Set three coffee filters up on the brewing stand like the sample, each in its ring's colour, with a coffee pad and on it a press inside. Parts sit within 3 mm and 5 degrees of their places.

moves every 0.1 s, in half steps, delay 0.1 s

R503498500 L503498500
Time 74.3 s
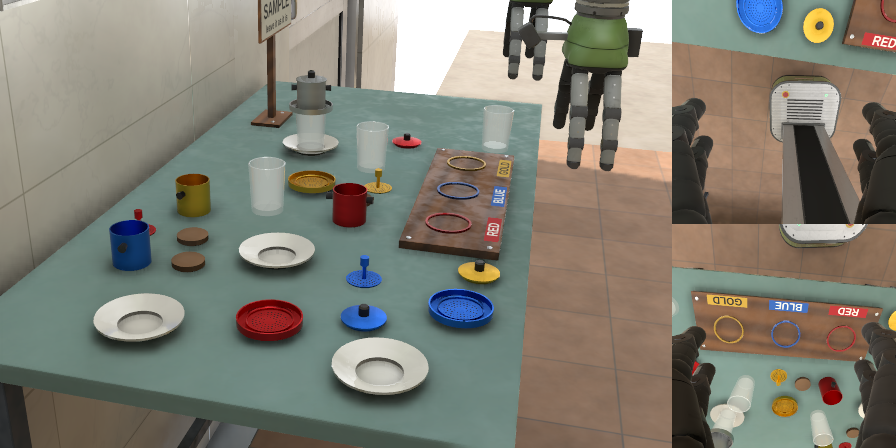C525 R575577579500600500487500401126t518426647i518574647m482574647r482426647e646542567 L576580491500600500513500599126t518574647i518426647m482426647r482574647e645543467

B503498501
L501500499 B512492504
R500500500 B524483509
B536475514
B544470517
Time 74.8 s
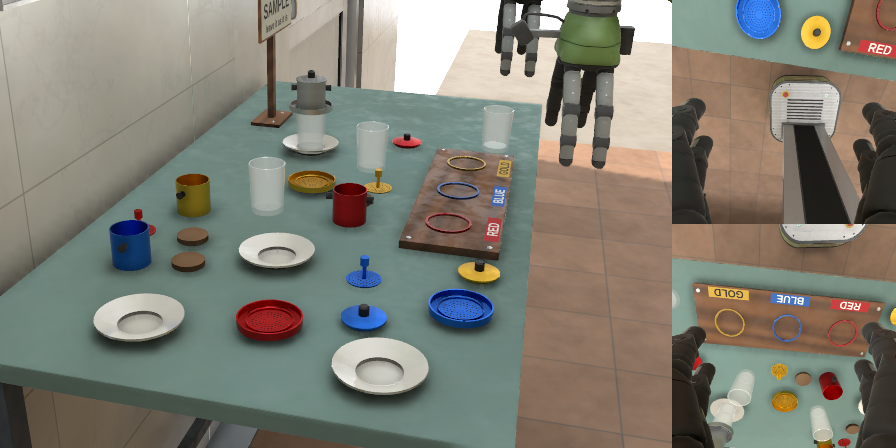C525 R572576580499600500488500401126t518426647i518574647m482574647r482426647e642542571 L574579492499600501512500599126t518574647i518426647m482426647r482574647e641543471

B551466518
B553464519
B553464519
B548467518
B540472515
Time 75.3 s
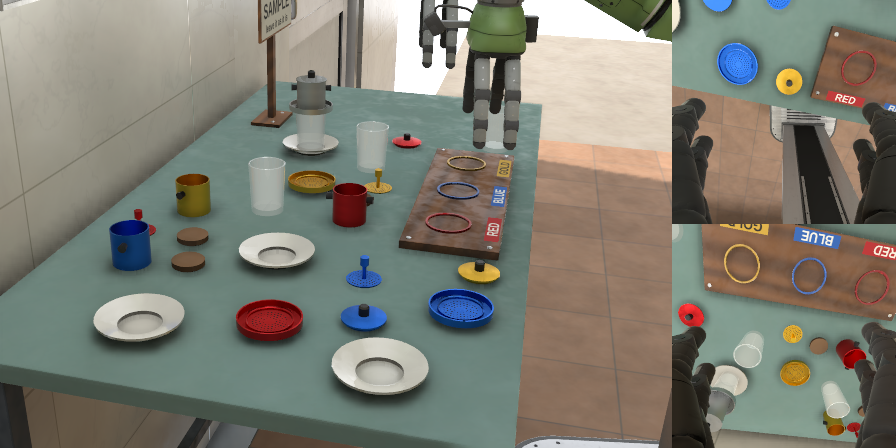C525 R540577597500600500495500400126t518426647i518574647m482574647r482426647e615542589 L548580509500600500505500600126t518574647i518426647m482426647r482574647e621543489

B530479512
B519487507
hold
hold
hold
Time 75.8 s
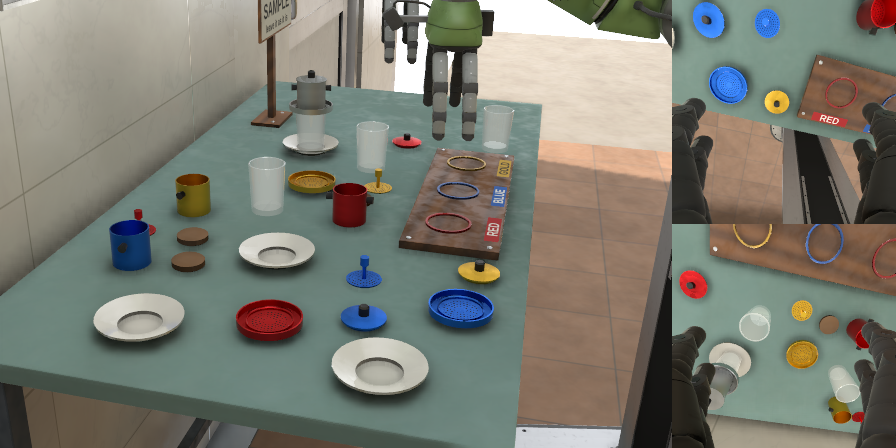C525 R528577602500600500498500400126t518426647i518574647m482574647r482426647e601542598 L538580514500600500502500600126t518574647i518426647m482426647r482574647e610543498

hold
L497500503
hold
hold
hold
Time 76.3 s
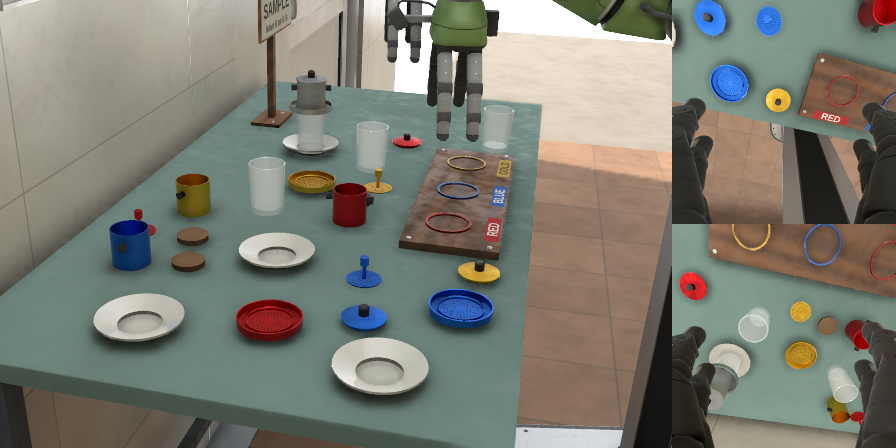C525 R528577601500600500498500400126t518426647i518574647m482574647r482426647e600542598 L539580514500600500502500600126t518574647i518426647m482426647r482574647e610543498

hold
hold
R501508499t500501500i500499500m500499500r500501500 L501510499t500499500i500501500m500501500r500499500
R496522499t500507500i500494500m500494500r500506500 L493524501500498500500t500495500i500505500m500505500r500495500
R482540501t500512500i500488500m500488500r500512500 L473540504500492500500i500505500m500505500r500495500
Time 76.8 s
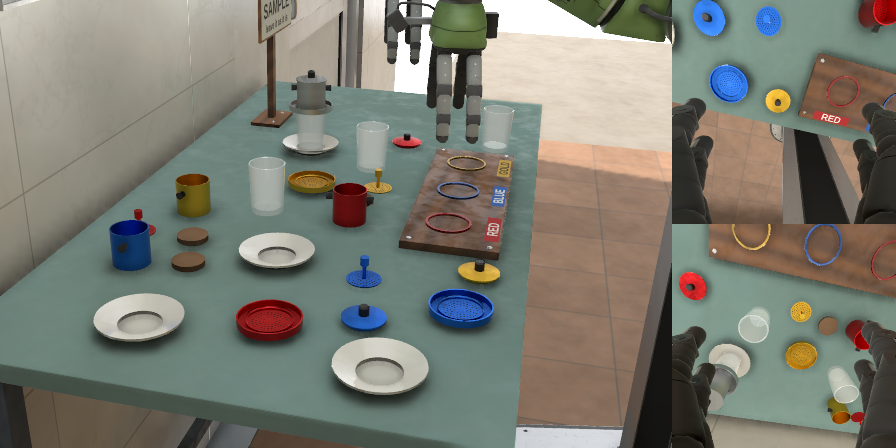C525 R529578601500600500498500400126t518427647i518573647m482573647r482427647e600542598 L539581514500600500502500600126t518573647i518427647m482427647r482573647e609544498

R470554504t500511500i500489500m500489500r500511500e479532501 L453548504500486500500t500495500i500505500m500505500r500495500e482522504
R462566515t500509499i500489499m500489499r500511499 L438552506500476500500t500497500i500504500m500504500r500496500
R462570527t500506500i500489500m500489500r500511500 L431548507500468500500t500498501i500505501m500505501r500494501
R476572544t500505500i500489500m500489500r500511500 L424546508500464503500t500489502i500519503m500519503r500481503
R491574557t500505500i500488500m500488500r500512500e501528510 L421548508500462503500t500499500i500501500m500501500r500499500
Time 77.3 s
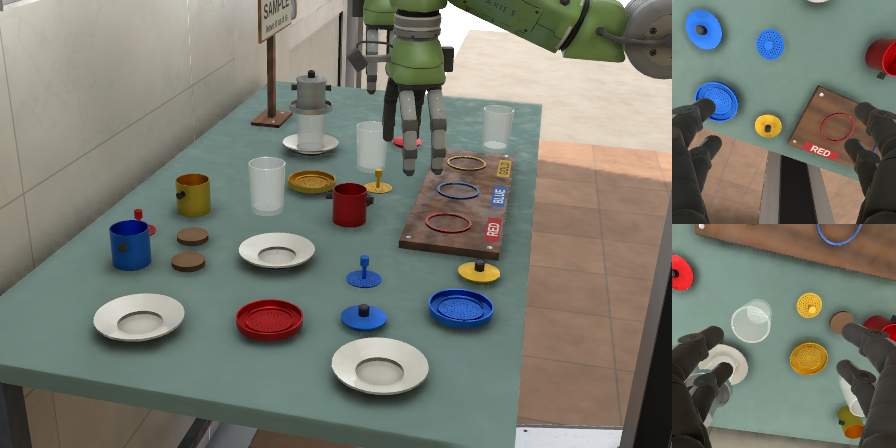C525 R520593605501600500498500400096t518442647i518555647m482555647r482445647e594551598 L525594515502600500483501599116t518567647i518435647m482435647r482564647e599549500

R501570555t500507500i500489500m500489500r500511500 L419550510500462503500t500493501i500511501m500511501r500490501
R503562545t500508500i500496500m500496500r500504500 L418552508500462503500t500505499i500490498m500490498r500510498
R500544528t500509500i500495500m500495500r500505500 L415552508501462504500t500504499
R501532513t500509500 L414552507501462504500i500491498m500491498
Rt500499500i500494500m500494500r500506500 L414552507501462504500
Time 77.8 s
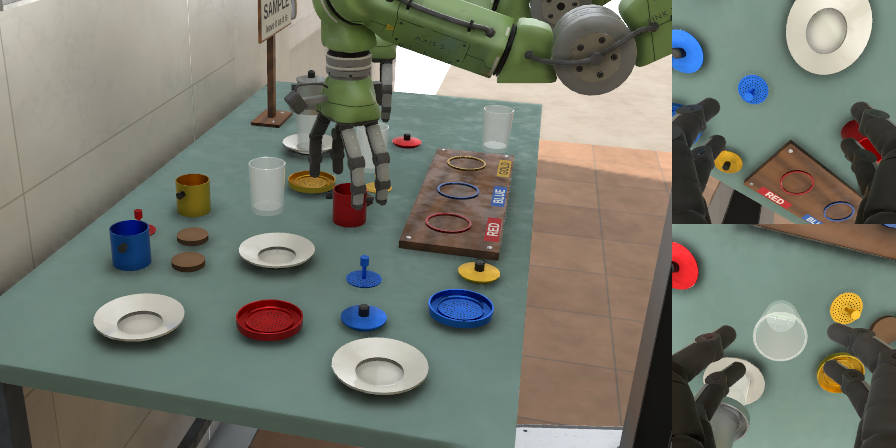C525 R519608616500600499498499400076t518452647i518544647m482544647r482456647e594557601 L505606517502600500455501589111t518564648i518438648m482438648r482562648e579556504

R503504500t500509499i500479497m500479497r500521497 L415552508500464503500
Rt500502500i500499500m500499500r500501500 L424550508500466503500
Rt500509499i500493499m500493499r500507499 L436546507501470504500
Rt500499500i500510501m500510501r500490501 L459538504501480504500
L480528503501490504500
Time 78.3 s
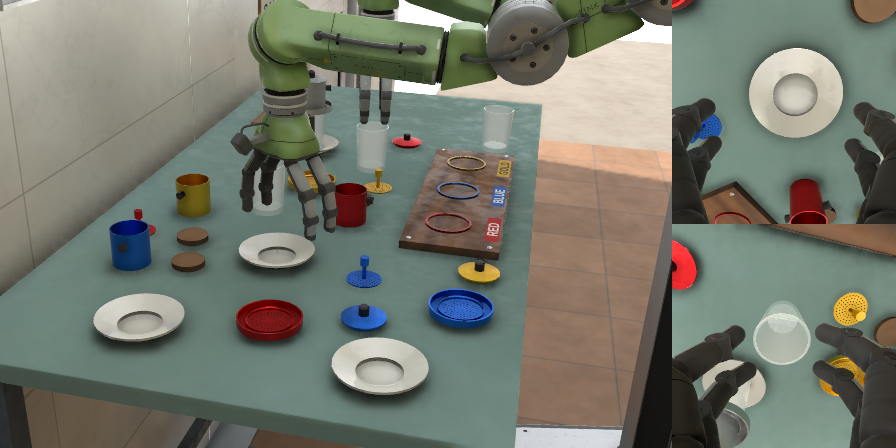C525 R519610616500600500498500400058t518460646i518534646m482534646r482466646e594558600 L485619519502600500430501571117t518567647i518434647m482434647r482566647e560554506

L494514500
hold
hold
hold
R499508501 L499508501
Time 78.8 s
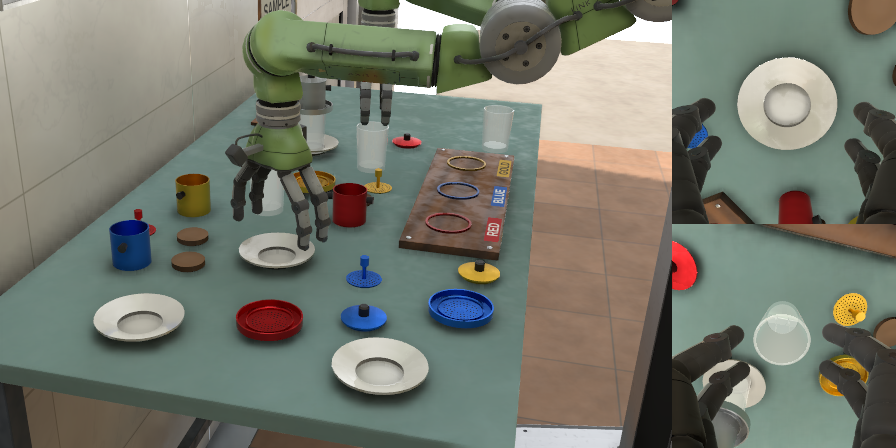C525 R519610616500600500498500400065t518459646i518540647m482540647r482460647e595558600 L482623519500600500427500568117t518567647i518434647m482434647r482566647e558553507

R497518503 L494518503
R499528501 L496528501
R500534500 L500534500
R501534499 L503534500
R503528500 L504530499
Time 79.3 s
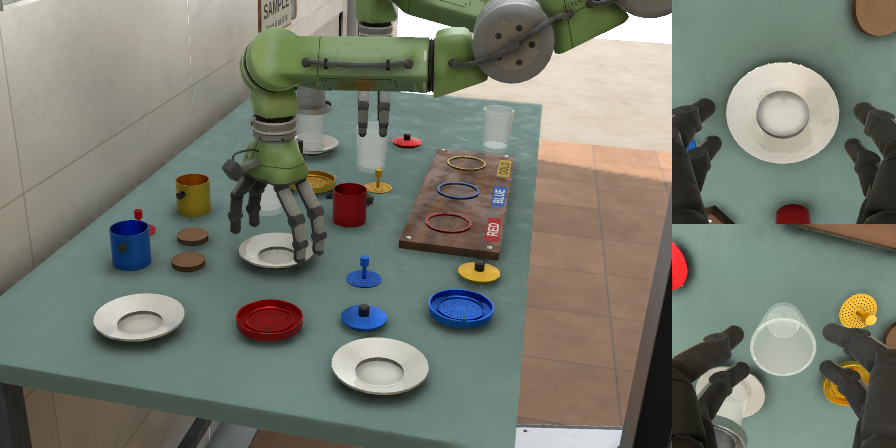C525 R519617617500600500498500400065t518459646i518540647m482540647r482460647e594560601 L481630520501600500427500568117t518567647i518434647m482434647r482566647e556553507

R503518500 L501518499
R503510500 L501510499
R501504499 L501504499499500501500
hold
L503498500
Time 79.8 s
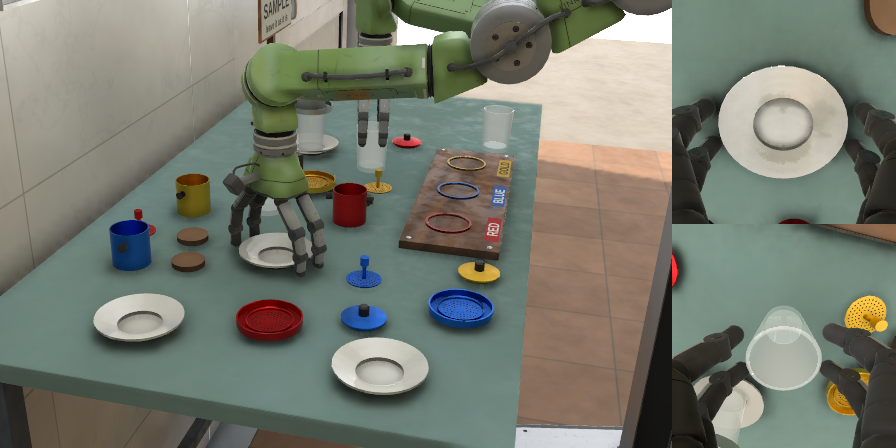C525 R519621617500600500498500400065t518459646i518540647m482540647r482460647e594562601 L480634520500600500427500568117t518567647i518434647m482434647r482566647e555553507

Rt500503500i500497500m500497500r500503500 Lt500496500i500503500m500503500r500498500
Rt500509500i500492500m500492500r500508500 Lt500491500i500509500m500509500r500492500
Rt500512500i500488500m500488500r500512500 Lt500488500i500512500m500512500r500489500
Rt500512500i500488500m500488500r500512500 Lt500491500i500505500m500505500r500490500
Rt500503499i500495499m500495499r500505499 Lt500496500r500501500
Rt500504499i500492498m500493498r500507498 Lt500503501i500506501m500506501r500496501
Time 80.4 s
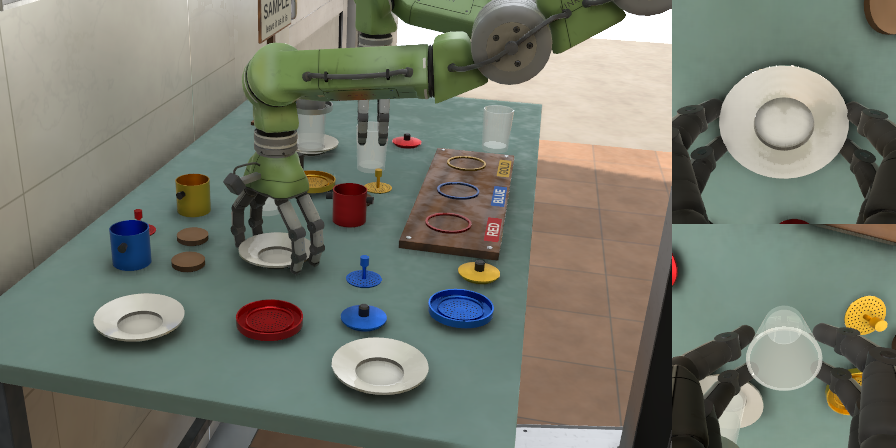C525 R519621616500600500498500400046t518469647i518531647m482531647r482470647e594562601 L481634520500600500427500568099t518557647i518442646m482442646r482558647e555554507

Rt500505498i500491497m500491497r500508497 Lt500500501i500514501m500514501r500491501
Ri500492498m500492498r500508498 Lt500498501i500514501m500514501r500488501
Lt500495501i500510501m500509501
Rr500507499 Li500508501
hold
hold
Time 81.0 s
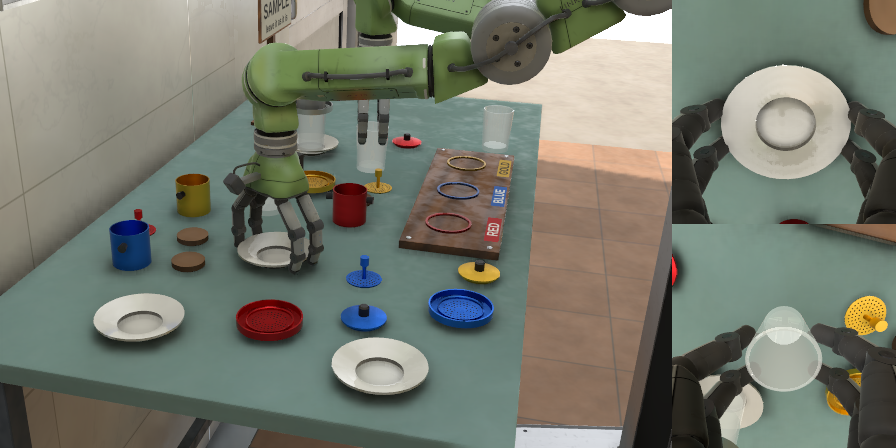C525 R519621616500600500498500400044t519469646i518530646m482529646r482471646e594562601 L480634520500600500427500568098t519559648i518445647m482445647r482559647e555554507

Li500509501
hold
R504496499 L504496499
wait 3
R503488500 L504490499
R506480503 L507478501
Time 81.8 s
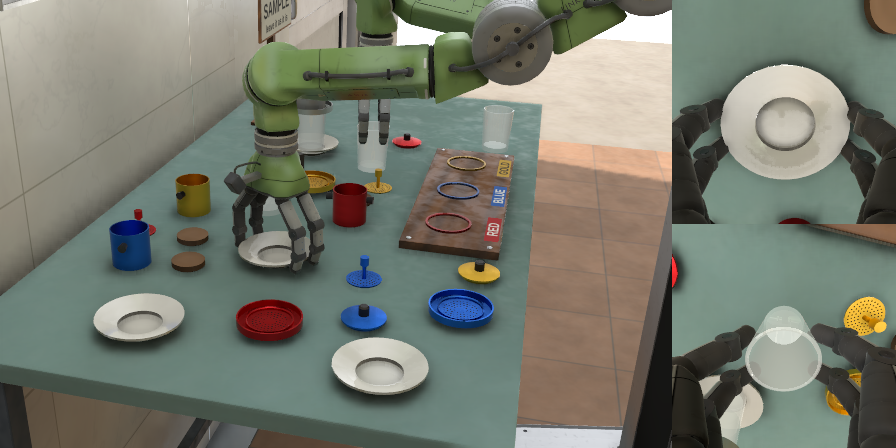C525 R519620616500600500498500400044t519469646i518530646m482529646r482470646e595562600 L481633520500600500427500568098t519558648i518444647m482445647r482559647e555554507

R514472514 L518460507500498500500
R528472528 L534446517500494500500
R542476543 L558440533500486500500
R552484550 L576442545500476500500
R544492544 L590450554501472499500
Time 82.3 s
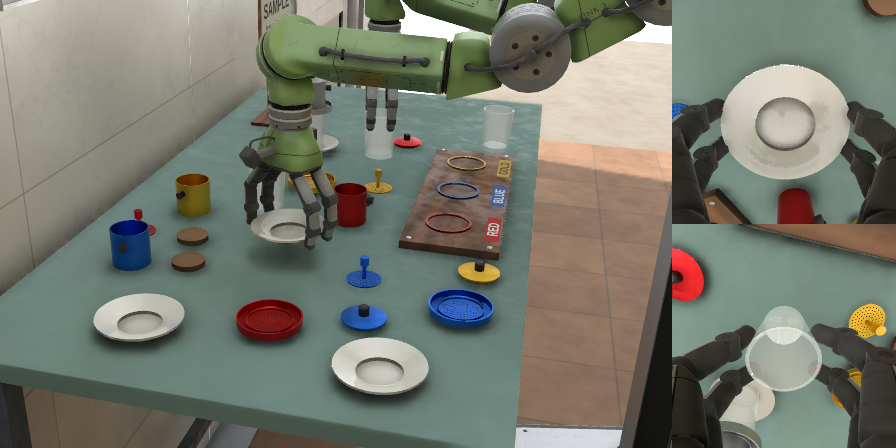C525 R524615622500600500498500400044t519469646i518530646m482529646r482470646e598560601 L487623523499600500424500564098t519558648i518444647m482445647r482559647e564557508

R528494528 L595460558500470497500
R513496513 L595474564500470497500
L595482567500470497500
L595492570500470497500
L593498571500470497500
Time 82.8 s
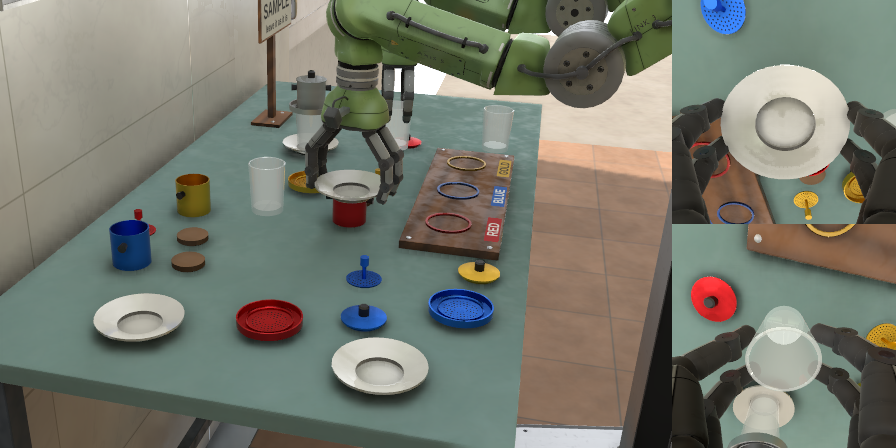C525 R530614629500600500498500400044t519469646i518530646m482529646r482470646e602560601 L508615537499600500411499545098t519558648i518444647m482445647r482559647e582562510

L593506574501470499500
L593512574501470499500
L590516577501470499500
L586520578501472499500
L583524581501472499500
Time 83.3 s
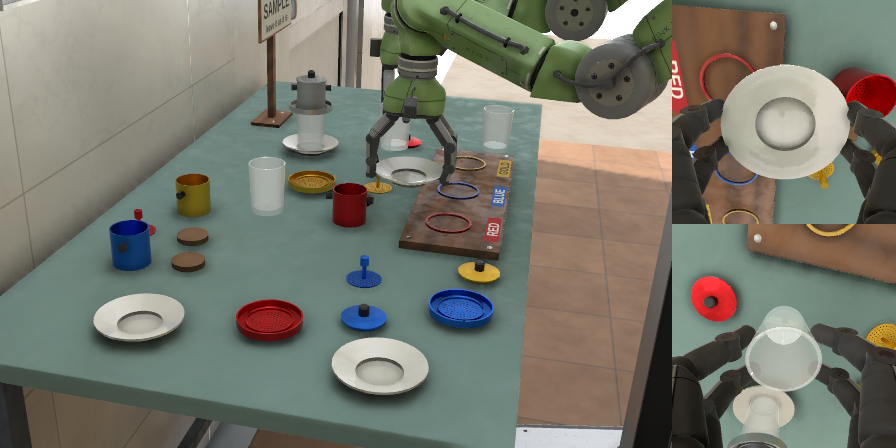C525 R530614628500600500498500400044t519469646i518530646m482529646r482470646e602560601 L533616558499600499402499518098t519558648i518444647m482445647r482559647e593566511

L582526579503472497500
L575528575503474497500
L563528564501476499500
L545526545501484499500
L525520526503490500500
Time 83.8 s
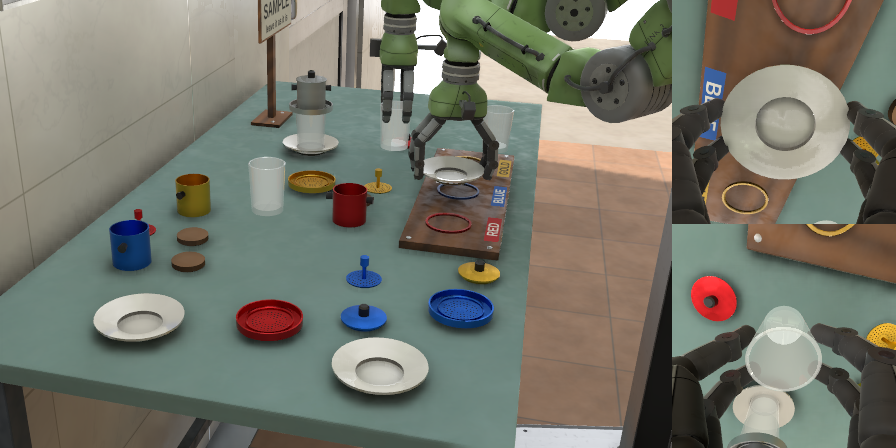C525 R530614629500600500498500400044t519469646i518530646m482529646r482470646e602560601 L551622575500600500400500496098t519558648i518444647m482445647r482559647e597568515

L511512509
L504504501
hold
hold
hold
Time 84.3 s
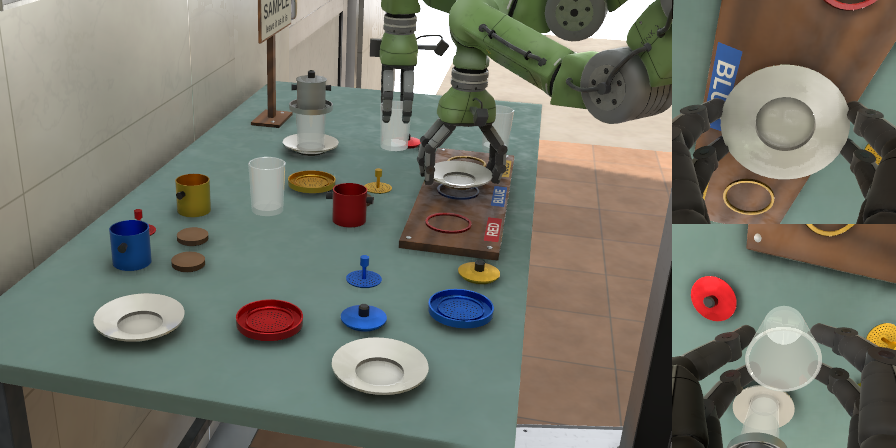C525 R530614628500600500498500400044t519469646i518530646m482529646r482470646e602560601 L555626581500600500401500490098t519558648i518444647m482445647r482559647e598569516

hold
L501504499
L501508499
L501514499
L501516499
L503514497
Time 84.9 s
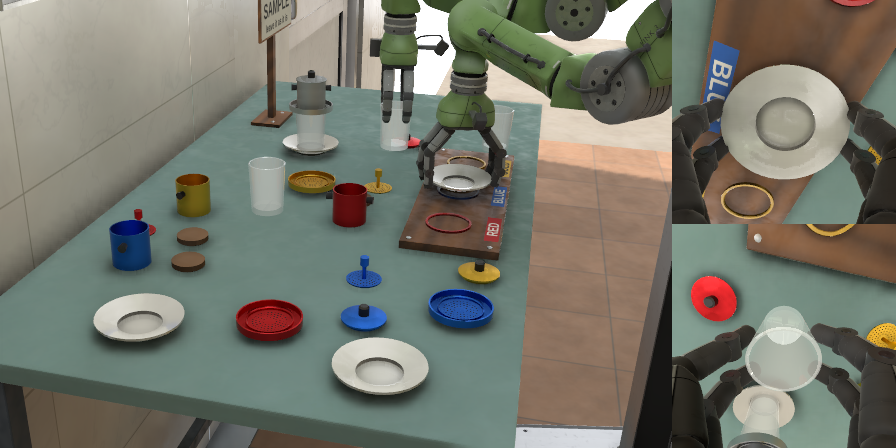C525 R530614629500600500498500400044t519469646i518530646m482529646r482470646e602560601 L555628581500600500401500490098t519558648i518444647m482445647r482559647e597569516

hold
L503502497t500497500r500487502
hold
hold
L501498499
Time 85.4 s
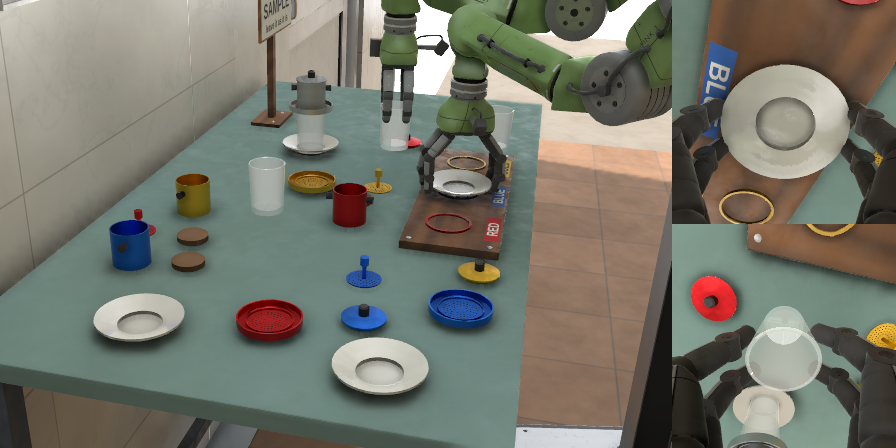C525 R530614629500600500498500400044t519469646i518530646m482529646r482470646e602560601 L555630581500600500401500490098t519558647i518444647m482445647r482559647e598570516

Li500507501m500506501r500490501
Lt500499500i500502500m500502500r500497500
Lt500501500i500499500m500499500r500501500
Lt500502500i500499500m500499500r500501500
Lt500502500i500498500m500498500r500502500
Lt500503500i500498500m500498500r500502500
Lt500505500i500493500m500493500r500506500
Lt500505500i500493500m500492500r500506500
Lr500504500
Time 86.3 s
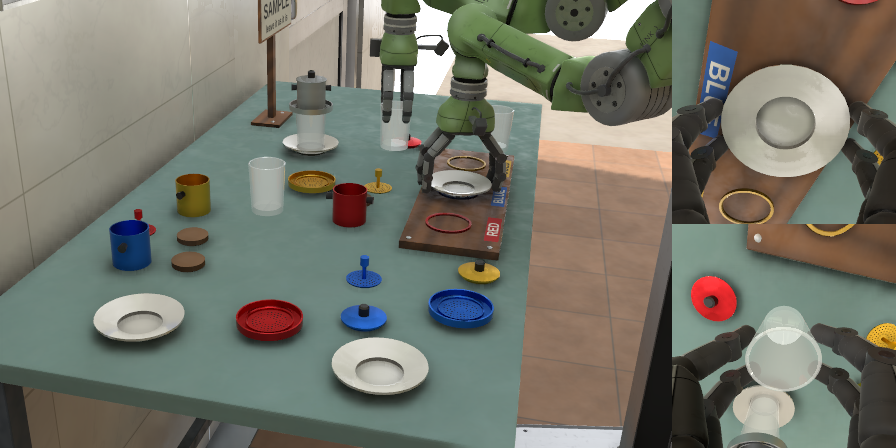C525 R530614629500600500498500400044t519469646i518530646m482529646r482470646e602560601 L555630581500600500401500490105t519562647i518441647m482442647r482562647e598570516

Lr500500499
Rm500494499 Lr500499500
R500494494
R496490487 L501496499t500499499
R490488476 L501486499
R485486462 L500474494
